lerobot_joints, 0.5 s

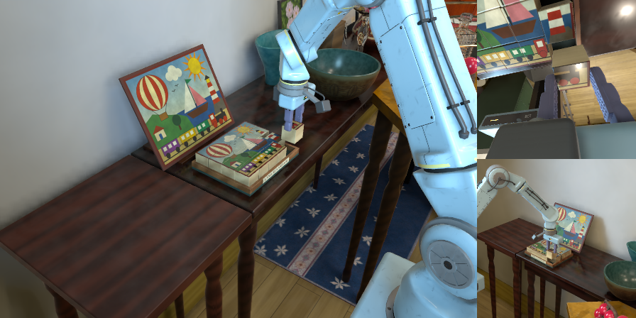R joints 24 34 -10 102 -6 53 -51, 496 -263 104, -1 1 -100, -2 -100 -1, 38. Torso joints 539. Base. Camera 104 513 595, 47 -68 -57, -82 -58 1
{"j1.pos": 23.9, "j2.pos": 33.7, "j3.pos": -10.3, "j4.pos": 101.7, "j5.pos": -6.1, "j6.pos": 53.5, "j7.pos": -50.8, "grip.pos": 53, "t1.pos": 539.1, "forward.pos": 0.0, "left.pos": 0.0, "turn_left.pos": 0.0}

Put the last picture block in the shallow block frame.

{"j1.pos": 23.9, "j2.pos": 34.9, "j3.pos": -9.9, "j4.pos": 103.1, "j5.pos": -5.0, "j6.pos": 50.5, "j7.pos": -50.0, "grip.pos": 1, "t1.pos": 539.1, "forward.pos": 0.1, "left.pos": 0.0, "turn_left.pos": 0.0}
